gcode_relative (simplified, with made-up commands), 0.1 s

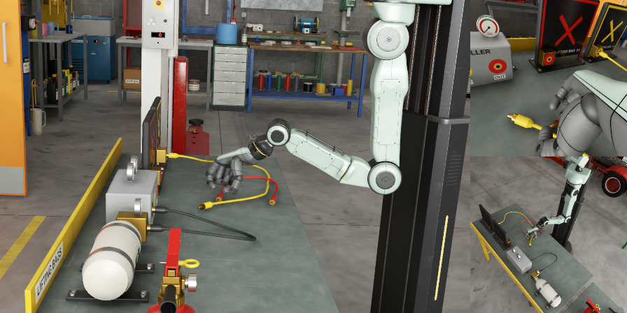R 489 -205 42, 41 16 -90, 37 -93 0, 19, tips 22 29 128, 23 83 130, 8 52 89, -13 48 80. Base. Camera 1217 1475 632, -41 -88 -25, -91 41 5

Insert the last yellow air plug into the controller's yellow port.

G91 G1 X3.5 Y0.9 Z-1.1 A0.0 B0.0 C0.0 S19.0
